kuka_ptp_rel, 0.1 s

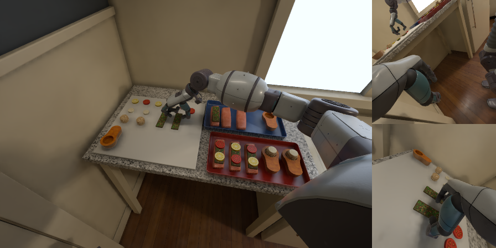R joints 58 53 -57 93 82 -56 -27, 700 -255 942, 0 -1 -100, 58 82 -1, 29, tips 24 24 134, 24 93 135, 8 54 92. L joints -29 29 8 130 61 -65 -56, 271 244 786, 5 -7 -100, -49 87 -8, 35, tips 22 -30 153, 30 -85 155, 6 -86 154. Torso joints 561. Base. Head -25 46. Camera 112 -34 1542, 63 -29 -72, -42 -91 0

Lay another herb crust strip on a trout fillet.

R: PTP_REL {A1 -0.41, A2 -0.18, A3 -0.02, A4 -0.38, A5 -0.10, A6 0.39, A7 -0.38}
L: GRIP(34.7)
